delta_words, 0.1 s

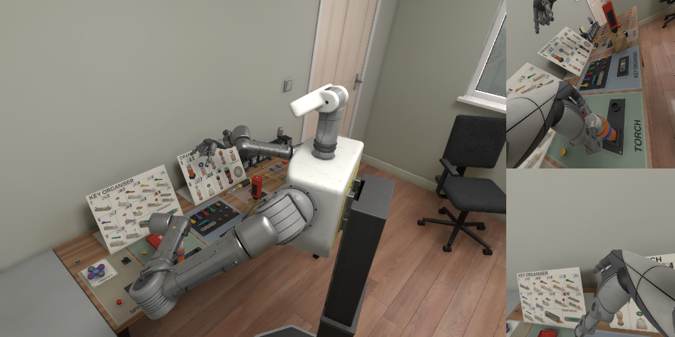R -215 840 1402, -59 64 -49, -64 0 77, 73, tips 9 -10 133, 16 112 134, 6 47 81, -11 43 71. L -257 1035 1031, 2 100 0, -10 0 -100, 14, tips 16 -29 122, 18 -70 123, 7 -49 67, -11 -46 60. Base. Camera 1152, 3 53 85, 100 -5 0

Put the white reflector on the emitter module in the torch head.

R right 3 up 2 away 2 ccw 1 close 8t501506501i500492501m500500501r500500500 L down 1 close 14t499496499i501503499m500501501r500500500 B500500500
